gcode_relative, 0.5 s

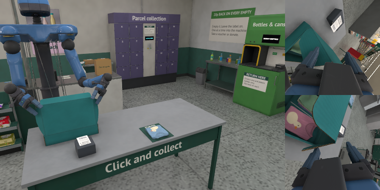R 558 -95 284, 36 62 -70, 58 44 69, 88. L 562 309 286, 40 -63 -67, 54 -44 72, 86. Base. Camera 1968 9 830, -84 43 -34, 46 89 -1

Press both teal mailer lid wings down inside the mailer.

T1 G91 G1 X-7.4 Y19.9 Z-3.8 A-0.2 B0.0 C0.0 S78.7
T2 G91 G1 X-7.5 Y-19.6 Z-3.6 A0.2 B-0.1 C0.0 S80.2
